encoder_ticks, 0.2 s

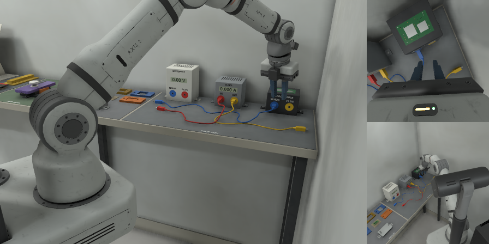R joints 8 44 71 5 50 -15, 772 -82 88, 27 3 -96, 9 -100 -1, 26. Torso joints 412. Base. Camera -165 -600 399, 63 67 -38, 73 -68 1
2137,2548,2851,2105,2619,1873,26,412,0,0,2048

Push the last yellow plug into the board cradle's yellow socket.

2145,2527,2885,2066,2586,1992,26,412,0,0,2048
